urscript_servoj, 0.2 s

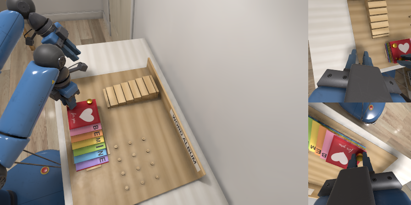R joints -53 19 94 0 -114 -167, 358 153 87, 0 0 -100, -64 76 0, 21. L joints 38 -8 131 30 -102 -47, 414 342 144, 54 -20 -82, -34 -94 0, 24. Torso joints 683. Base. Camera 444 -284 692, 30 49 -82, 93 -34 14
servoj([-0.9256, 0.3388, 1.6432, -0.0011, -1.9821, -2.9171]) # right
rq_move(199) # right
servoj([0.6697, -0.1335, 2.2905, 0.5189, -1.7782, -0.8125]) # left
rq_move(190) # left
set_torso([0.683])
set_base([0.000, 0.000, 0.0000])

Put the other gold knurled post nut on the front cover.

servoj([-0.9234, 0.3505, 1.6098, -0.0012, -1.9605, -2.9185]) # right
rq_move(255) # right
